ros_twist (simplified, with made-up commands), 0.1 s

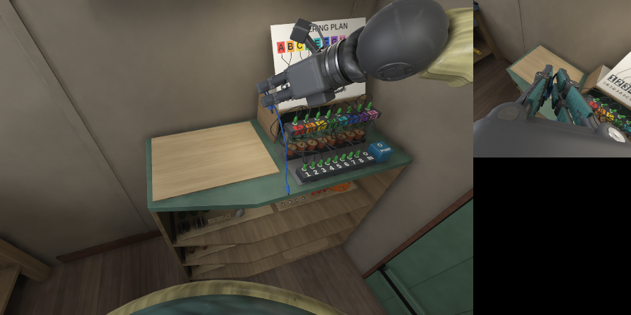R 554 29 1294, 49 64 -59, 78 -62 -3, 10. Base. Camera 130 15 1509, 70 14 -70, 20 -98 0

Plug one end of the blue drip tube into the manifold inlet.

twist: {linear: {x: -0.006, y: -0.017, z: 0.016}, angular: {x: 0.05, y: -0.06, z: 0.09}}
gripper: {position: 0.000}
cmd_vel: {linear: {x: 0.000, y: 0.000}, angular: {z: 0.00}}
